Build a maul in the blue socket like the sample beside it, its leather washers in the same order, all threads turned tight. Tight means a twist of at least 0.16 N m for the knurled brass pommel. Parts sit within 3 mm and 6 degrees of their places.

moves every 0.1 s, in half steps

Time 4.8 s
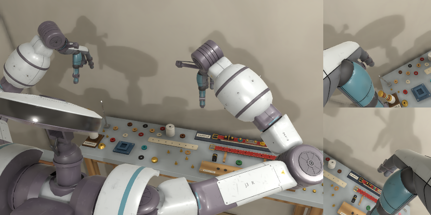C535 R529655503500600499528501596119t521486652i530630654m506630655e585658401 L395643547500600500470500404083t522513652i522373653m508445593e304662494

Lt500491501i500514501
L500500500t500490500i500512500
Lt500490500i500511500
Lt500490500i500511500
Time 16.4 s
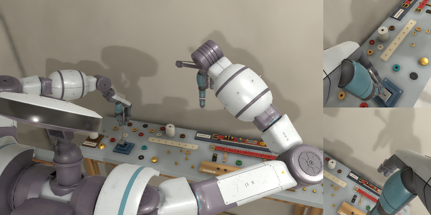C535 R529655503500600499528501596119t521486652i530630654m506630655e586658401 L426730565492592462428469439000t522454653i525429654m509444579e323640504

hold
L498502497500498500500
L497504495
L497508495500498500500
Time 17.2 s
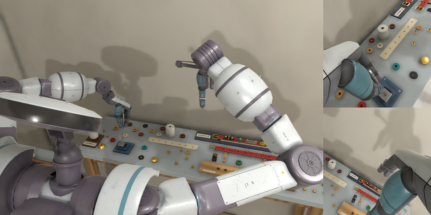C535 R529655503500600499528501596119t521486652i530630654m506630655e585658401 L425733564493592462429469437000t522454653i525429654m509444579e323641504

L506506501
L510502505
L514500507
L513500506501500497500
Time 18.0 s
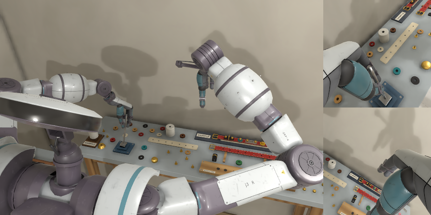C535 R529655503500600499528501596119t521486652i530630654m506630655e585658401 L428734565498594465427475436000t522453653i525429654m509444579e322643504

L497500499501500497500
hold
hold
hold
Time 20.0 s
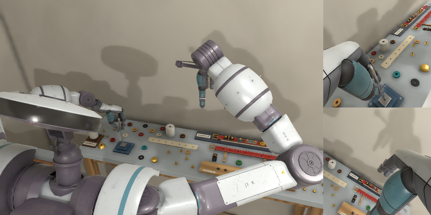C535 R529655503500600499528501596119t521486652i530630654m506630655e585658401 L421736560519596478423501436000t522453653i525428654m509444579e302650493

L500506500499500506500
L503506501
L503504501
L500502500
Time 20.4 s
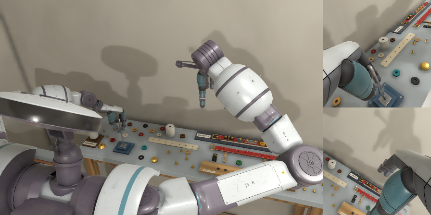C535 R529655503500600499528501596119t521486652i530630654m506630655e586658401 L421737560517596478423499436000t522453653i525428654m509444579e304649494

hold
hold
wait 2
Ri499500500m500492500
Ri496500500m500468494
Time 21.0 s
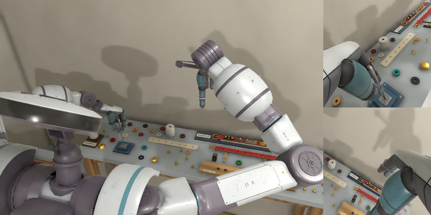C535 R529655503500600499528501596119t521486652i530630654m506628654e585658401 L421737560517596478423499436000t522453653i525428654m509444579e304649494

Ri493500499m501438471
Ri493500499m502437446
Rm502462452
Rm502487473
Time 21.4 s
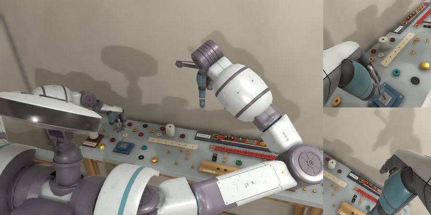C535 R529655503500600499528501596087t521486652i522629653m508557605e585658401 L421737560517596478423499436000t522453653i525428654m509444579e304649494

Rm501497491
Rm501499493
hold
Rm500500497
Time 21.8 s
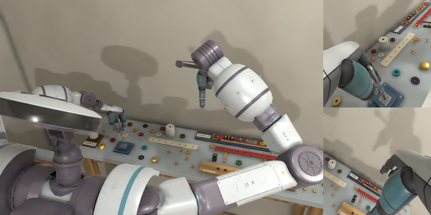C535 R529655503500600499528501596085t521486652i522629653m509555594e585658401 L421737560517596478423499436000t522453653i525428654m509444579e304649494

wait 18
Rt500502501i500492502
R500498500t500505501i500488502
Rt500508501i500486501
Rt500510501i500488500
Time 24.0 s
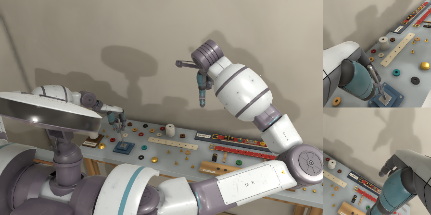C535 R529655503500600499528501596075t521490653i522617655m509555593e585658401 L421737560517596478423499436000t522453653i525428654m509444579e304649494

Rt500511501i500495500
Rt500509500i500496500
hold
Rt500502498
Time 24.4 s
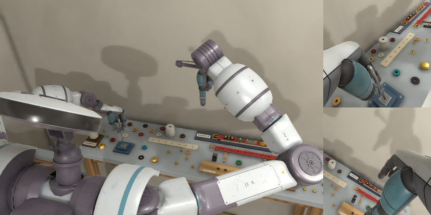C535 R529655503500600499528501596059t522503654i522610654m509555593e585658401 L421737560517596478423499436000t522453653i525428654m509444579e304649494

hold
hold
R497502499t500503500
R493506500499502506500
R489512502499506513500e501500497
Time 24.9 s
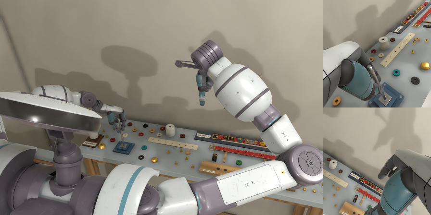C535 R528656503497600499529502596056t522506653i522609654m509555593e585658401 L421737560517596478423499436000t522453653i525428654m509444579e304649494

R483518504497508518500e503498491
R476526504496510524500e503502491
R469530503493512530500e503504491
R464536504491516537500e502506492
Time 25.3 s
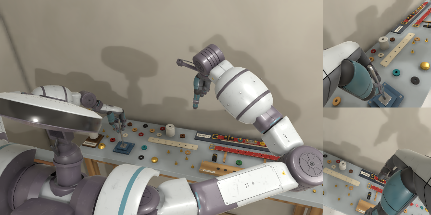C535 R521662504478598496535512593055t522506653i522609654m509555593e586658400 L421737560517596478423499436000t522453653i525428654m509444579e303650494

R462534503489522543500e503504486
R458538501485526547500e504506483
R455540500481530552500e505506482
R456538502479534556500e504506483
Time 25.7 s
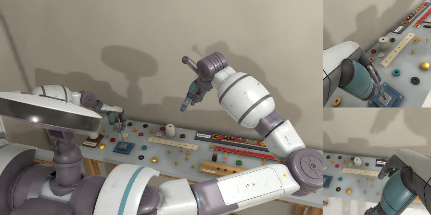C535 R511669504445583492545537581055t522506653i522609654m509555593e587659397 L421737560517596478423499436000t522453653i525428654m509444579e304649494

R456536502476538558500e504508481
R459530503470542560500e505506478
R464530504464546562500e505506478
R471524507459550562500e505506478
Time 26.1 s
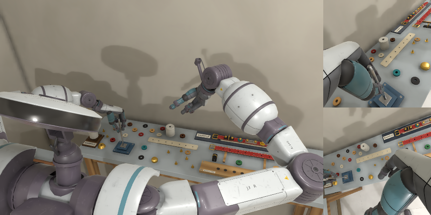C535 R501674505414550499542574553055t522506653i522609654m509555593e588660393 L421737560517596478423499436000t522453653i525428654m509444579e304649494

R477524508456552561500e505508478
R483524511454554561500e505506478
R493524514450554559500e505506475
R500522514447552558500e503506479
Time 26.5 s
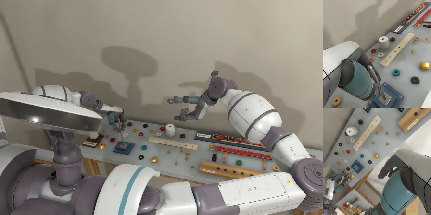C535 R497677509404514525516598508055t522506653i522609654m509555593e589662388 L421737560517596478423499436000t522453653i525428654m509444579e303650494

R505522516446552556500e503504479
R513528516445550552500e503504479 L500500500498500501500
R518528517448546548500e503504482
R520526516448542545500e502504484
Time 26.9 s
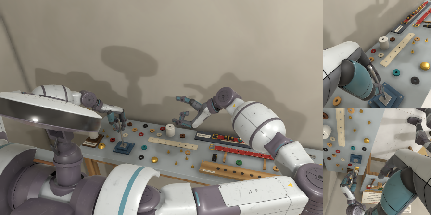C535 R500682514417496556476592470055t522506653i522609654m509555593e589663384 L421737560517596477423498436000t522453653i525428654m509444579e304649494

R521528515452538543500e502504484
R522526512456534538500e502504484
R523526509461530532500e502504484
R519524507468526528500e501504487
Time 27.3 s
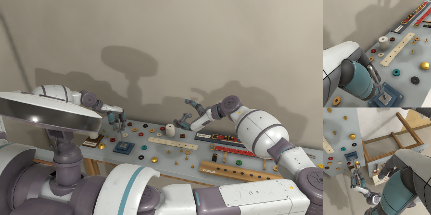C535 R506688517435498576444569454055t522506653i522609654m509555593e590664381 L421737560517596477423498436000t522453653i525428654m509444579e304649494

R515520505472520523500e502500489
R512514504479516519500
R509510503486510511500
R506506501493506504500
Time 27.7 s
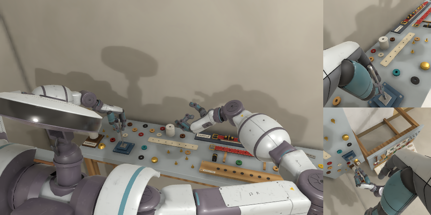C535 R508691519443502582432555451055t522506653i522609654m509555593e590664380 L421737560516596477423498436000t522453653i525428654m509444579e304649494

R502502499498502501500
hold
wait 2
R498498501498500501500
R497496507498504504500
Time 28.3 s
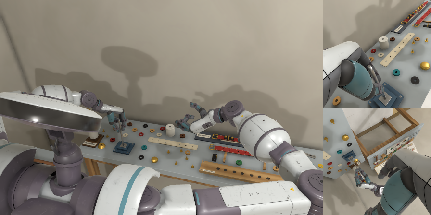C535 R508691519443503582432554451055t522506653i522609654m509555593e590664379 L421737560516596477423498436000t522453653i525428654m509444579e304649494

R495494515495508508500
R494492523493512514500
R491488534489516519500
R489486543484522527500 Lt503488496i501510497
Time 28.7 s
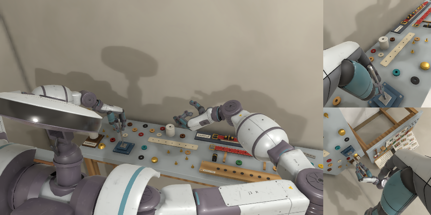C535 R507689524450503587423545454055t522506653i522609654m509555593e590665382 L421737560516596477423498436000t522453653i525428654m509444579e304649494

R488484551480526532500
R489484557476530537500
R491484563473534543500
R492488565469536548500
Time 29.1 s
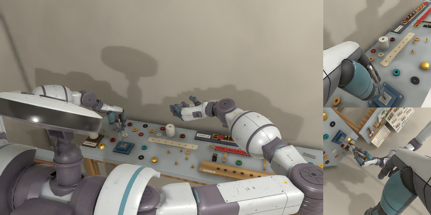C535 R506686536469508595407515468055t522506653i522609654m509555593e588667389 L421737560516596477423498436000t522453653i524428655m509444579e304649494

R491492568465538553500
R493498571463540557500
R495506570459542562500
R496514567457542566500
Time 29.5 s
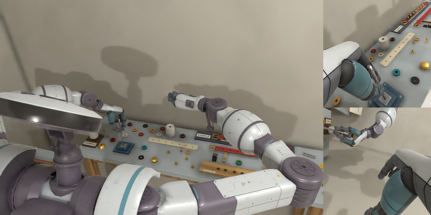C535 R505687551489528595405470498055t522506653i522609654m509555593e585669399 L421737560516596477423498436000t522453653i524428655m509444579e304649494

R496522564455542567500
R493532559453544568500
R492540555452546569500
R490548547452546569500e476522551
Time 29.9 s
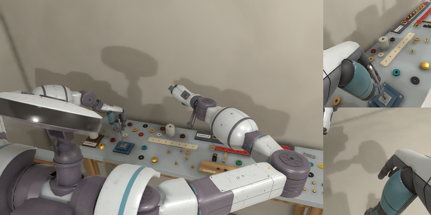C535 R504694563497557582435437541055t522506653i522609654m509555593e581672410 L421737560516596477423498436000t522453653i524428655m509444579e304649494

R487556539452546566500e475520550
R483560530455546563500e472520549
R482564521455546560500e473520546
R480566513458546556500e472518544
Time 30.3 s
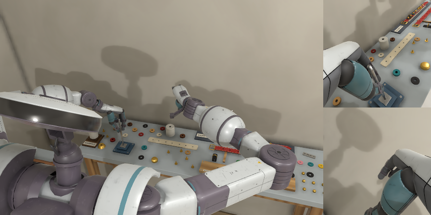C535 R500707569488579560485439578055t522506653i522609654m509555593e575675420 L421737561517596477423498436000t522453653i524428655m509444579e304649494

R477568505459546550500e472516544
R476560499460544545500e472514542
R476562492463540538500e474514538 Lt502490496
R476554489466538532500e477510534
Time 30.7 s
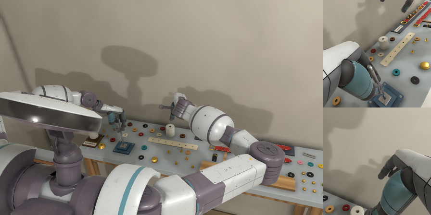C535 R495721568475588541529466590055t522506653i522609654m509555593e570679428 L421737560516596477423498436000t522453653i524428655m509444579e304649494

R479548485470534527500e477508531
R480540484474530522500e479506526
R482534483478526517500e481504522
R486528485482522512500e486502519
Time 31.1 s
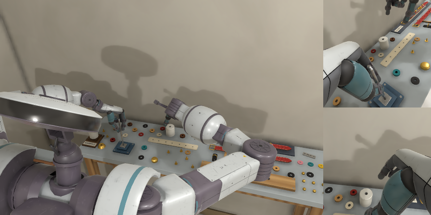C535 R490730564468590530553491584055t522506653i522609654m509555593e565680433 L421737561517596477423498436000t522453653i524428655m509444579e304649494

R490524488485516510500
R493512493490510506500
R496502498
hold
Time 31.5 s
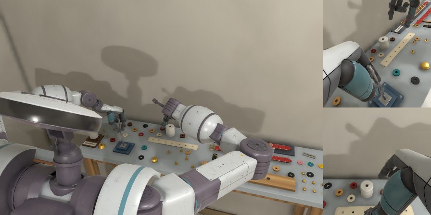C535 R489734562466590526560500580055t522506653i522609654m509555593e564681435 L421737561517596477423498436000t522453653i524428655m509444579e304649494

hold
hold
R507514515 L500500500t501494498i501506498
R516528532 Lt500499500i500501500
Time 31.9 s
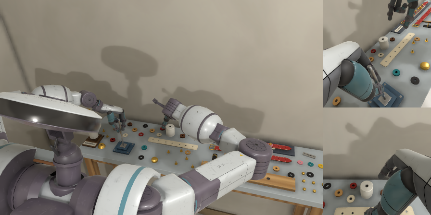C535 R490735564466591525560500580055t522506653i522609654m509555593e563682436 L421737560517596477423498436000t522454653i524428655m509444579e304649494

R525548553e477514524 L498500501t500501500i500499500
R529556567e470516531 L496498505
R528564565e466522532 L486494519t500501500i500499500
R521566555e465526527 L471484533500498500500i500499500
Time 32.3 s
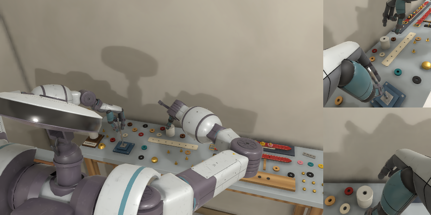C535 R495748577466591525559501580055t522506653i522609654m509555593e557685441 L419736563517596477423498436000t522455653i524426655m509444579e303650494

R509560537 L452466540500492500500t500504500i499495500
R499550517 L438448537502484499500t500510500i499492500m500502504
R496528505 L431430533502478499500t500512500i499489500m500501505e454470465
L428418525502474499500t500513500i499489500m500501509e450462459
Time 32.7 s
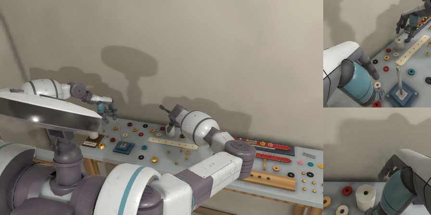C535 R495756581466591525559500580055t522506653i522609654m509555593e553690444 L406724570520596480432499427014t522466653i523417655m509446583e297646489

L429418522502472499500t500512500i499489500m500499506e450464456
L434424519502472499500i499493500m500500504e458468461
L446440516500478500500t500505500m500500505
L463458512500484500500
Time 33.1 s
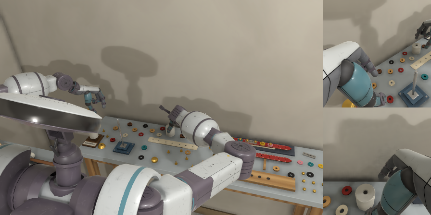C535 R495756580466591525560500580055t522506653i522609654m509555593e553691444 L393710574524596485446500416028t521475653i522408655m509446591e288640480

L479476509
hold
Lm500500501
hold
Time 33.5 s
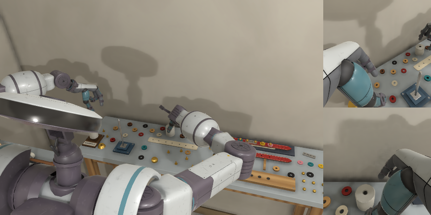C535 R495756581466591525560500580055t522506653i522609654m509555593e553690444 L392708575524596486448501415028t521476653i522408655m509446593e286640479

hold
hold
hold
R488510508
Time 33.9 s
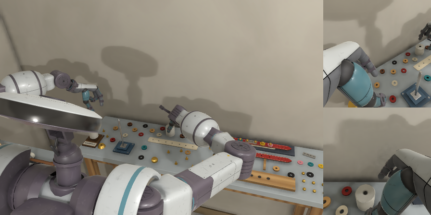C535 R495756581466591525560500580055t522506653i522609654m509555593e553690444 L392708575524596486448501415028t521476653i522408655m509446593e286639479

R478522514
R471532518
R473532517499500498500e471510521
R483528511e479508516
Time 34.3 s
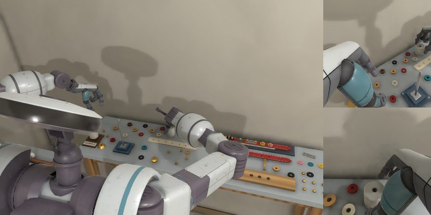C535 R489763584466591525559500580055t522506653i522609654m509555593e547693448 L392708575524596486448501415028t521476653i522408655m509446593e286639479

R493520504e488508508
R500516500
hold
hold
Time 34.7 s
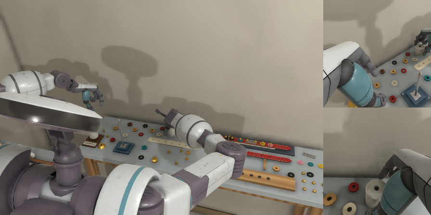C535 R489765584467591525560500580055t522506653i522609654m509555593e546694449 L392708575524596486448501415028t521476653i522408655m509446593e286639479

hold
Rt500502500i500497500
Rt500506500i500494499
Ri500494498
Rt500505498i500494494
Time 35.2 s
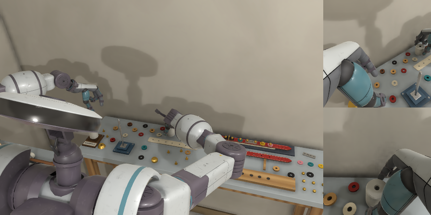C535 R489765584467591525560500580048t522511653i522604653m509555593e546694449 L392708575524596486448501415028t521476653i522408655m509446593e286639479

Rt500505494i501495491
Rt500505492i501496492
Ri501496492
Rt500502495i501496492
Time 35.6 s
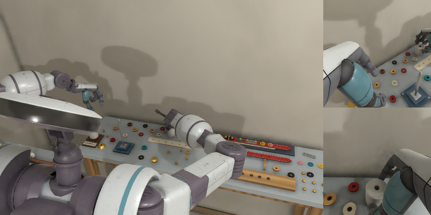C535 R489765584467591525560500580038t522517646i523597643m509555593e546694449 L392708575524596486448501415028t521476653i522408655m509446593e286639479

Rt502505491i502496492
Rt502505491i501496495
Rt502504492i501495498
Rt500504495
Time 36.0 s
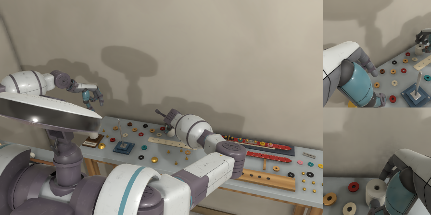C535 R489765584467591525560500580030t524522636i525591635m509555593e546694449 L392708575524596486448501415028t521476653i522408655m509446593e286639479

Rt499501501i500498499
Rt500504502i501495498m500500497
Rt500508501i501491497m500499496
Rt501511499i501491497
